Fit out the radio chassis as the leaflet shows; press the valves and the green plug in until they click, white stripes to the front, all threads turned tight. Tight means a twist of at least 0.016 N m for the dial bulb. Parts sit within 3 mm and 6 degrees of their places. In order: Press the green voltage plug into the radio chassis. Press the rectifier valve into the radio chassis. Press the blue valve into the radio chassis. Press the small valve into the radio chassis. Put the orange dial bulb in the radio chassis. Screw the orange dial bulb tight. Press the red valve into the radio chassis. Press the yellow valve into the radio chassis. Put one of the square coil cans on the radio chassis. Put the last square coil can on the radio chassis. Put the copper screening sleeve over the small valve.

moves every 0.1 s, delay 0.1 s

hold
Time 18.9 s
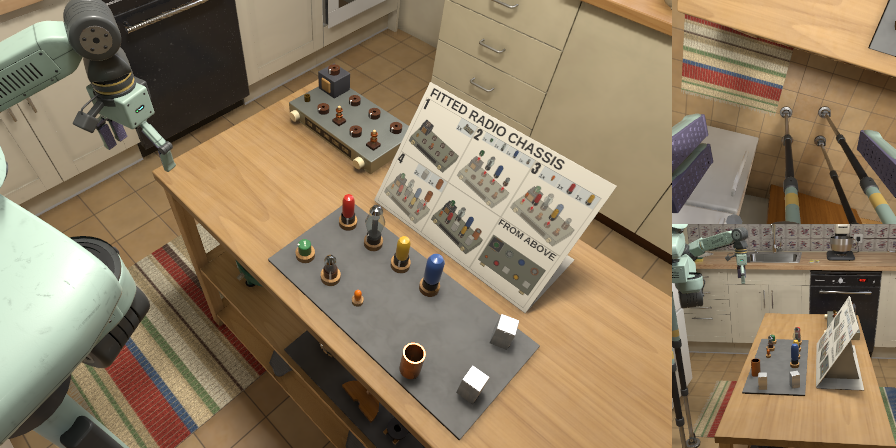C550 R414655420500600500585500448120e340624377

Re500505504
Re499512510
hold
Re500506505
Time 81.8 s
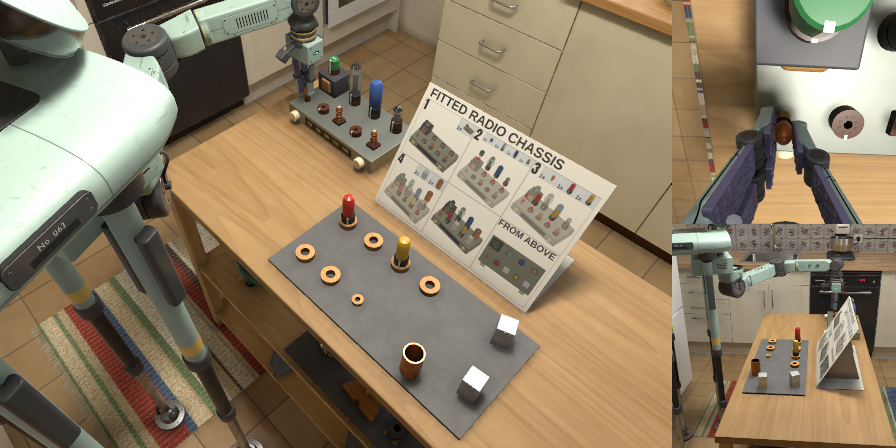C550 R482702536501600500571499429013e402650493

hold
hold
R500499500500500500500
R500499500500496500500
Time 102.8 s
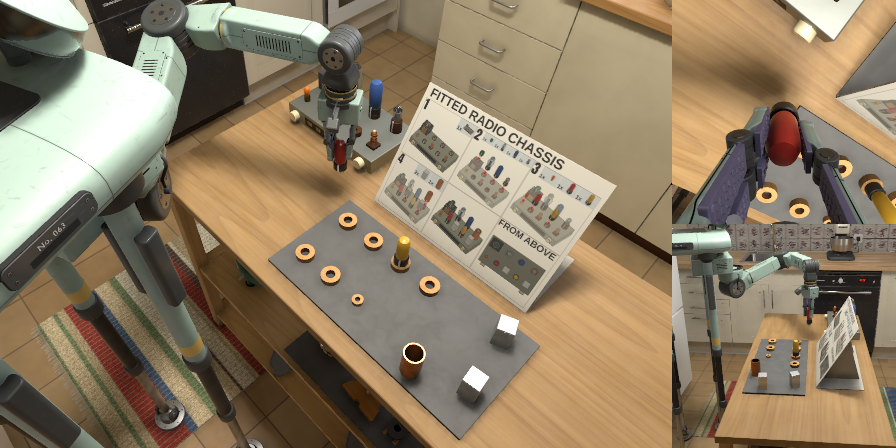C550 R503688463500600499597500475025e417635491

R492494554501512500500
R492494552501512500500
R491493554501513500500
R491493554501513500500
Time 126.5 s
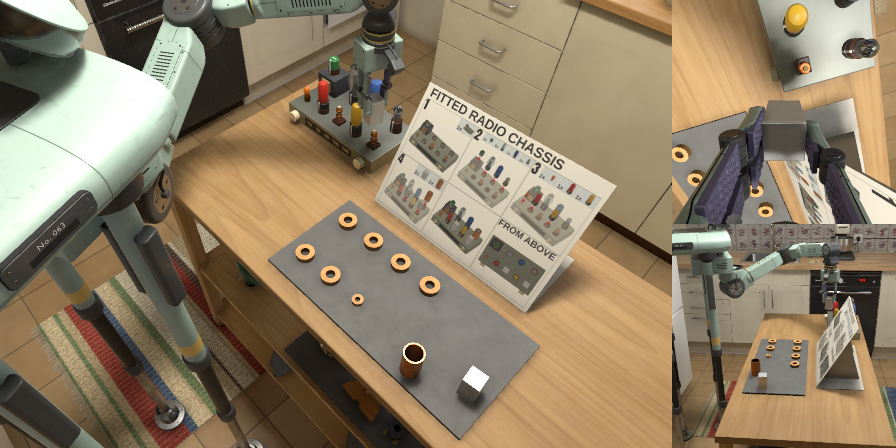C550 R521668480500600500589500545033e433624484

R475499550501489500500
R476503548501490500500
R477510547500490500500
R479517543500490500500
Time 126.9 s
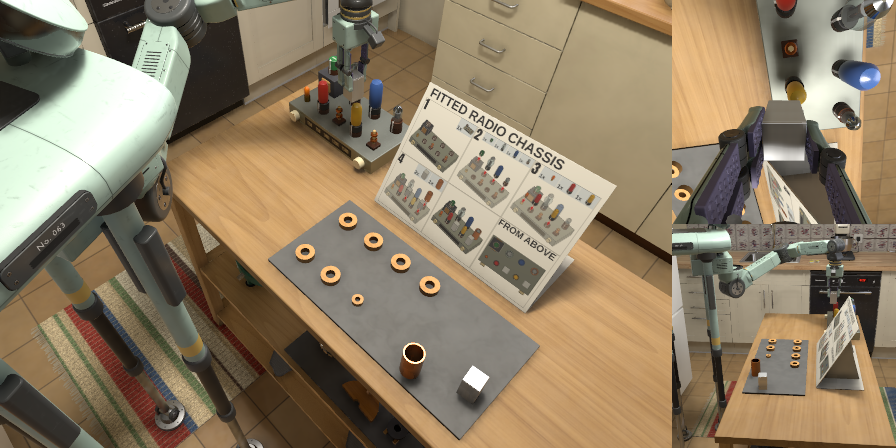C550 R510668500500600500581500559033e423625486

R483526533500492500500
R489531522501495500500
R494528512501497501500
R498521505
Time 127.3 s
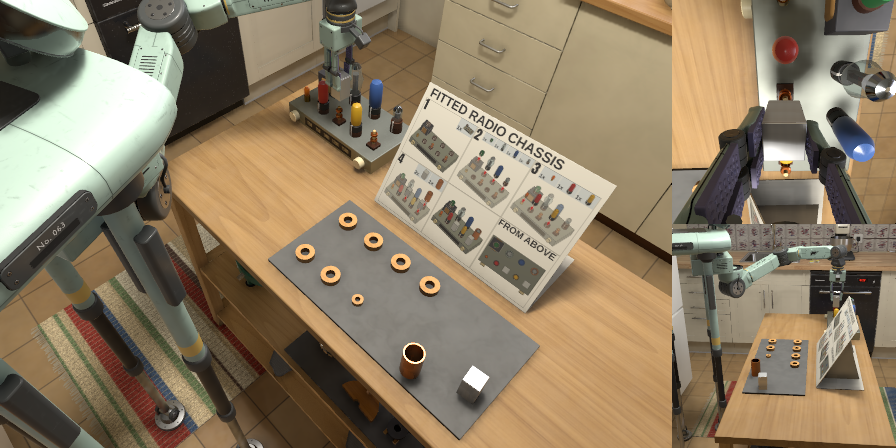C550 R503679513500600500574500567033e417631489

R500514501
R500510500
R500505499
hold
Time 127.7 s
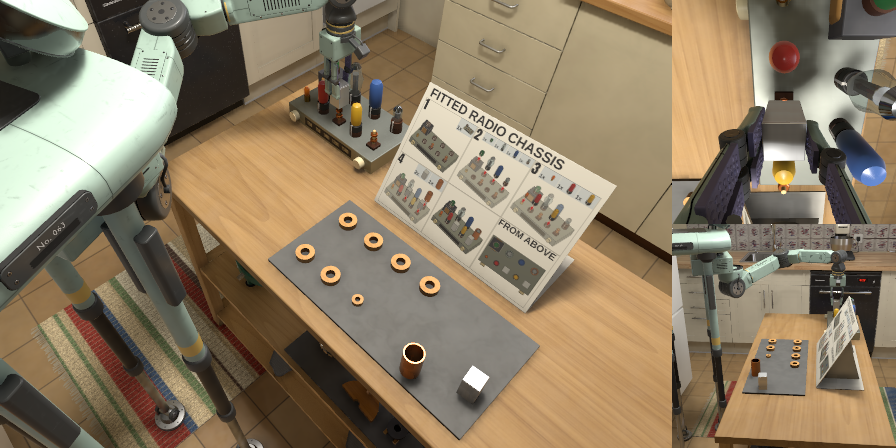C550 R503685514499600500574500567033e417634490

hold
hold
R500505500
R500511500
R500520500
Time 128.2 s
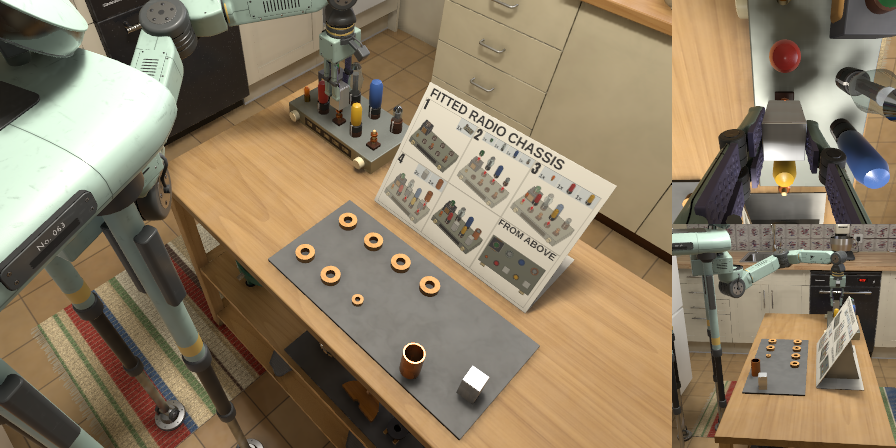C550 R503686513499600500574500567033e417634490

R500524500
R500521500500500499500
R500515500
R500510500
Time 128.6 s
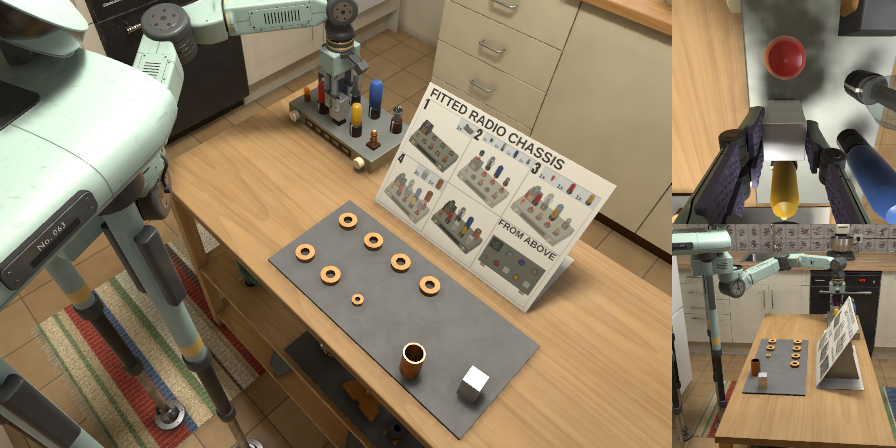C550 R503695514500600500574500567033e416638492

R500508500
R500506500
R500505500
R500505500
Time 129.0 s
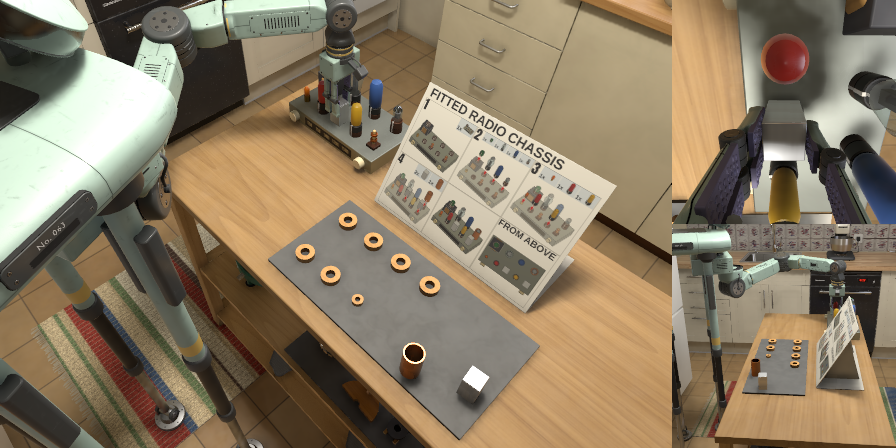C550 R503698514500600500574500567033e415640492

R500505500
hold
hold
R500502500500500500510
hold
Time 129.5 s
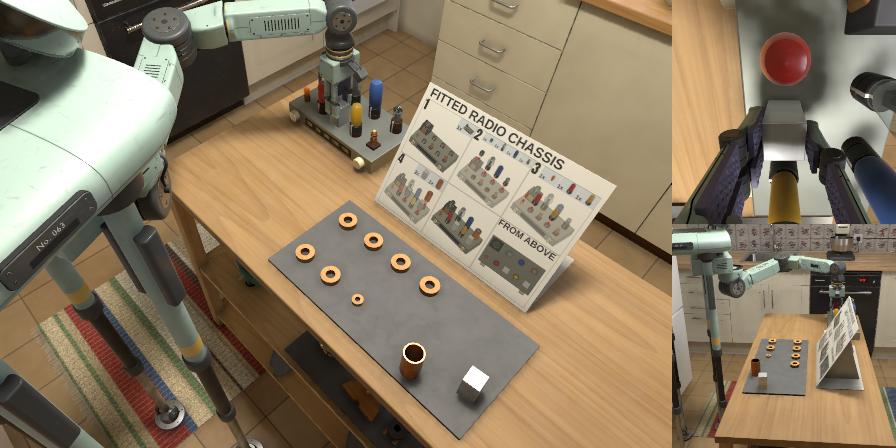C550 R503699514500600500574500567033e415641492

hold
hold
hold
hold
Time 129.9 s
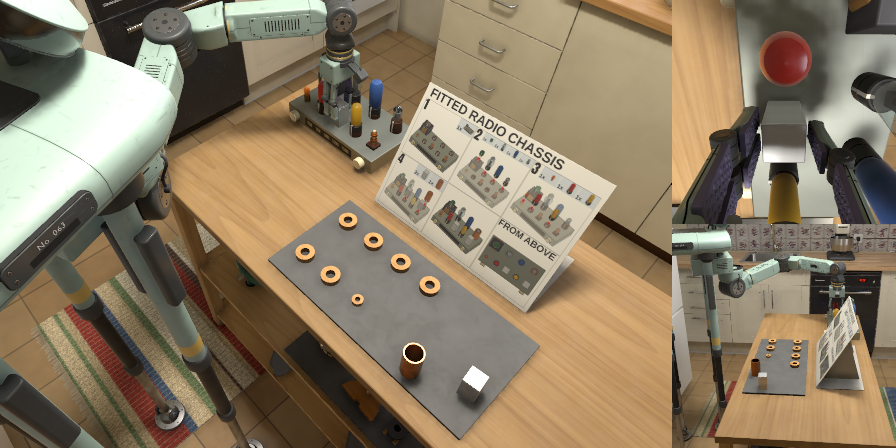C550 R503700514500600500574500567043e415641492

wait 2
R500493500
R500484500
R501471497
R503463492500500500503
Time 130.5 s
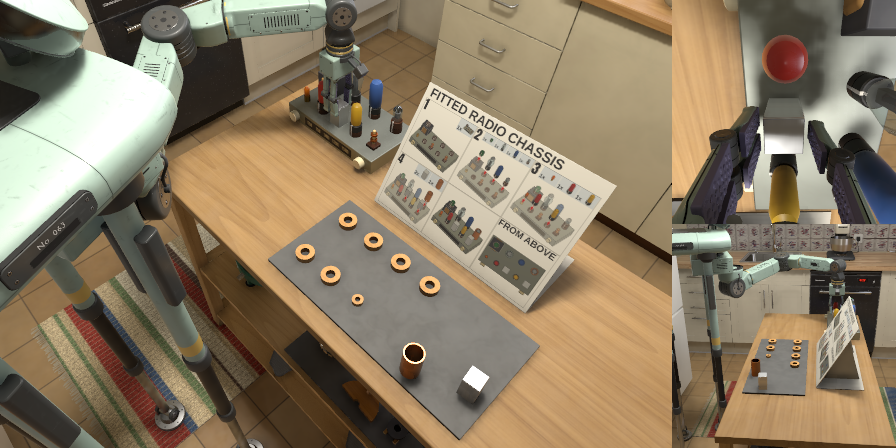C550 R503696514500600500574500567043e415640492

R507463479
R511470465
R514480455500499501500
R516488449499498501500
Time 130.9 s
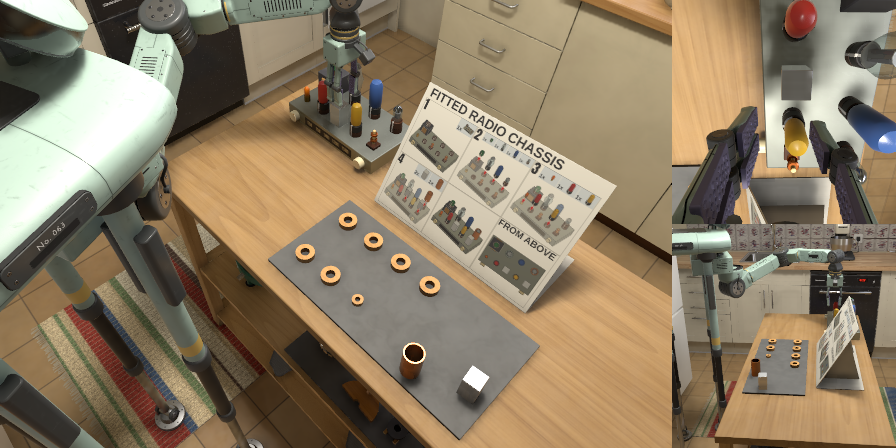C550 R507681503500600501574499567046e417632490

R517495447499498500500
R518499446
R517502446500499500500
R517505446e524505497
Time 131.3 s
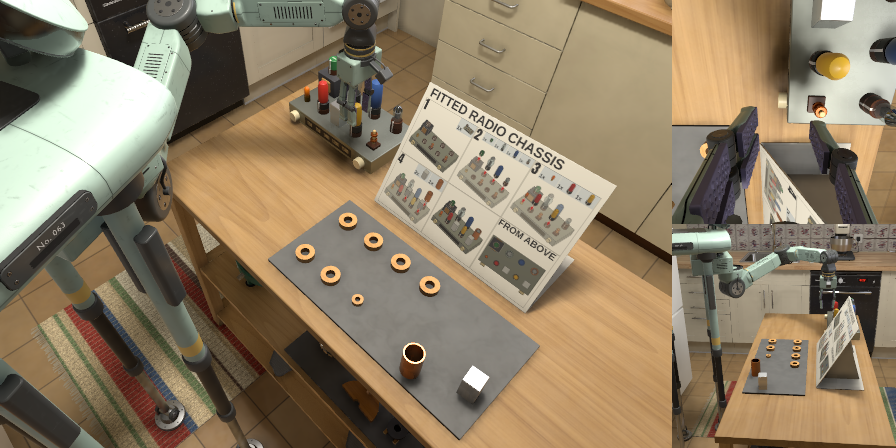C550 R514680481500600500572500569046e423628487

R517506448499499500500e526509498
R517507448499498500500e528505495
R517506447
R516506447500499500500
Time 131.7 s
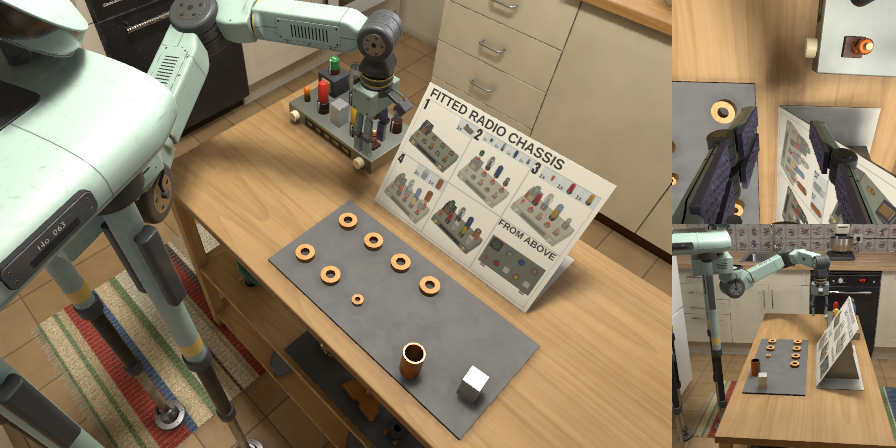C550 R521682458500600501571500571046e434629486

R516506447
R517506446499499500500
R517506447499498499500e537512486
R517506448e538515485
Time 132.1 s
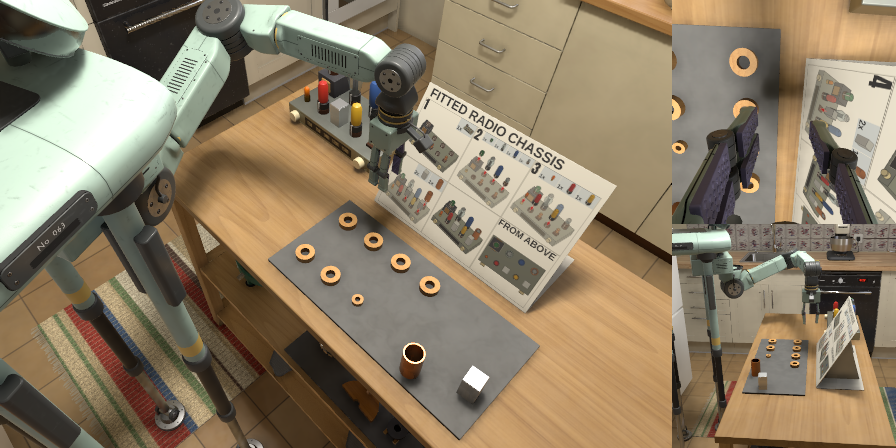C550 R529685436499600500569500572046e448628480

R517507447500499500500
R517506447500499500500
R517506447
R517506448499499499500
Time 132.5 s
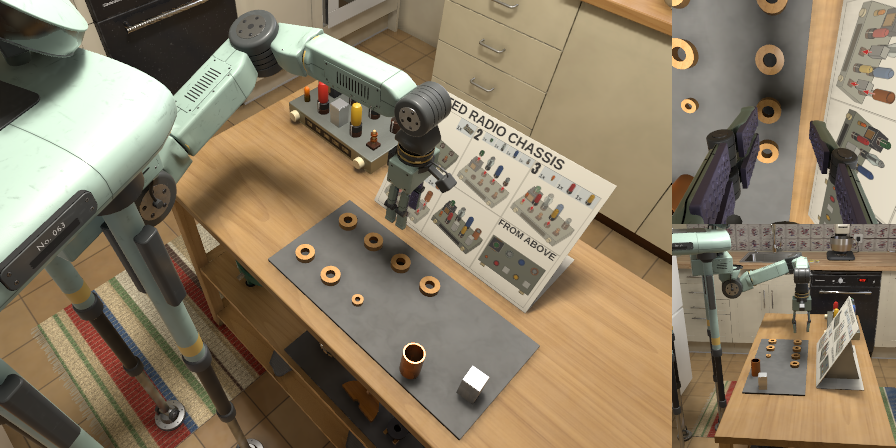C550 R536687413499600501568500573046e465631471

R517506447500498500500
R517506447500498500500
R517506446
R517507447499499499500
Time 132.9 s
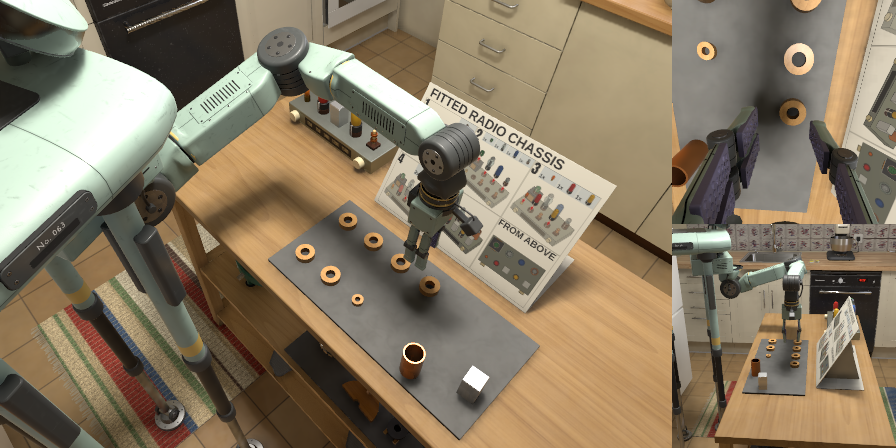C550 R544690391499600501566500575046e479632457

R517507446
R517506446500499499500
R516506447500498499500
R516506448
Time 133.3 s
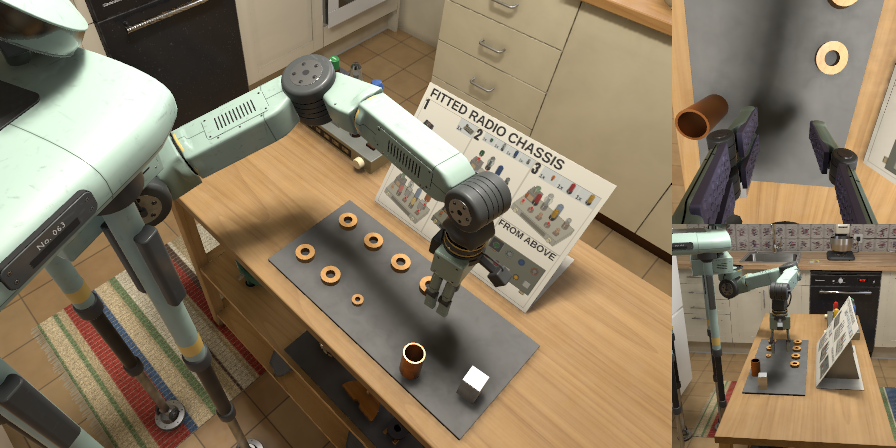C550 R551693368499600501565500576046e491634438

R517507448499499499500
R517506449499499499500
R514507456500499499500
R511507464500499499500
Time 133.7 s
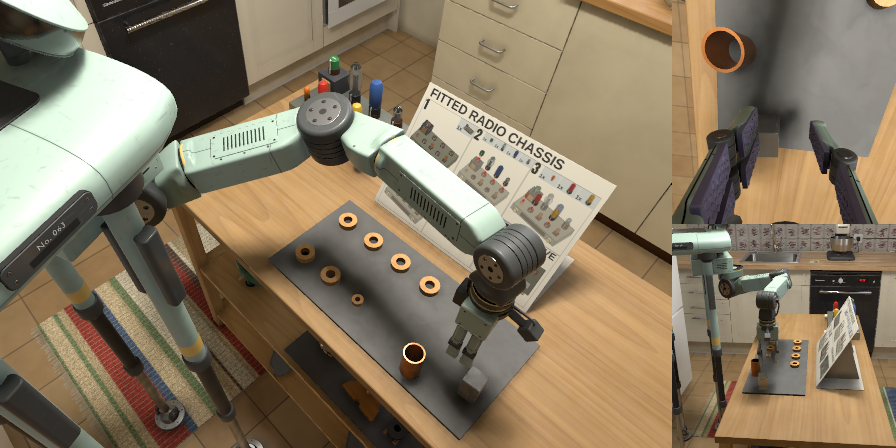C550 R558695346499600500564501577046e498638417

R508508478
R505508490
R503506498
R501502499
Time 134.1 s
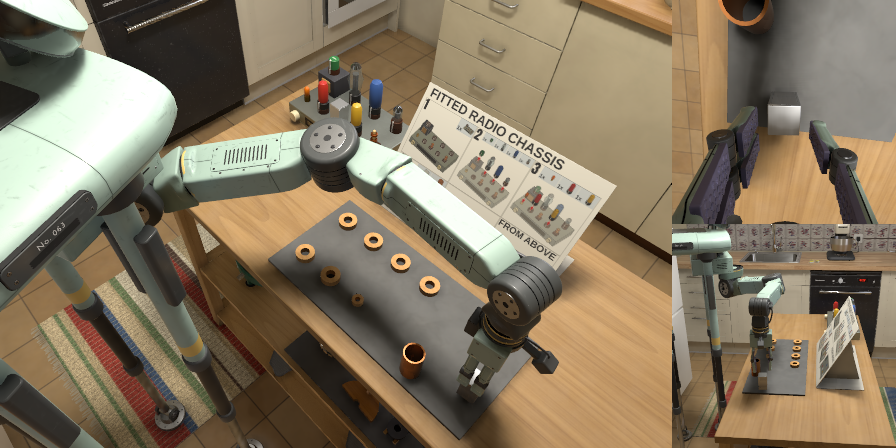C550 R561699338500600500563500578046e500641404

R500500500
hold
R500501500
R500507500500502500500
R500514500500503500500
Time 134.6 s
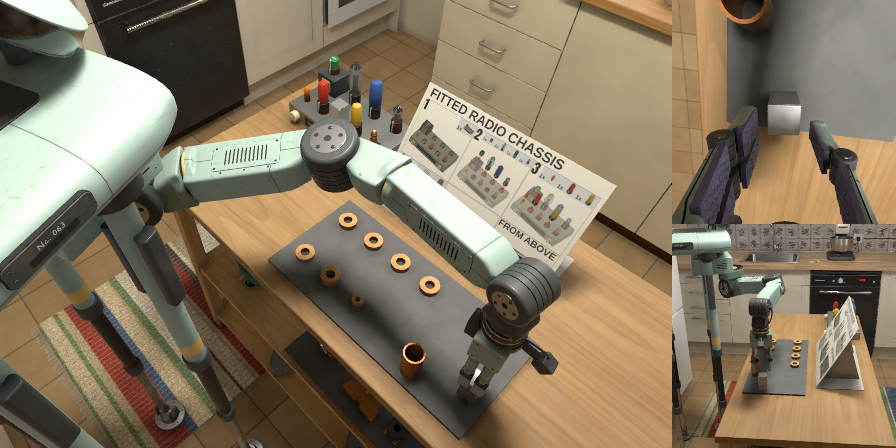C550 R561699338500600500563500578046e500641405

R500521500
R500523500
R500518500
R500510500
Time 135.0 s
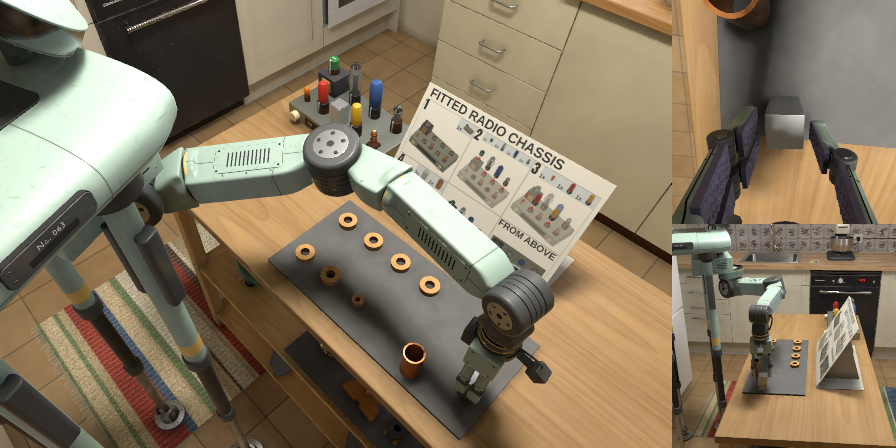C550 R561707338500600500565500576046e501645405

R500505500
hold
hold
R500500500500500500476
